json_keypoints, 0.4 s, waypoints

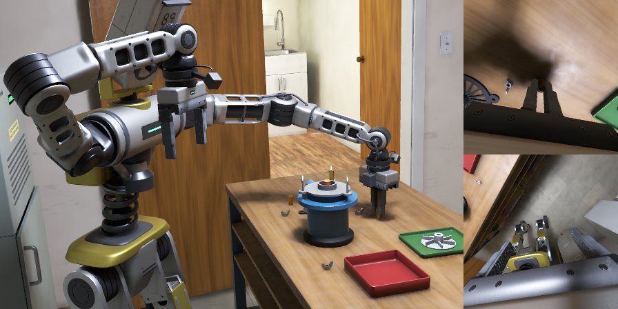R 295 -171 1224, 0 0 -100, 0 -100 0, 110. L 538 457 891, 0 0 -100, 82 -57 0, 12. Base. Camera 894 -1154 1497, -44 86 -25, 90 44 -6
{"right": {"points": [295.3, -170.7, 1343.7, 295.3, -105.6, 1223.8, 295.2, -235.6, 1223.7]}, "left": {"points": [537.5, 457.1, 1010.8, 550.9, 448.2, 890.8, 524.3, 466.8, 890.9]}, "base": [0.0, 0.0, 0.000]}

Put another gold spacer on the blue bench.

{"right": {"points": [295.5, -170.9, 1344.0, 295.6, -105.8, 1224.0, 295.5, -235.8, 1223.9]}, "left": {"points": [538.5, 457.8, 1004.5, 558.7, 443.4, 884.4, 517.4, 472.4, 884.6]}}
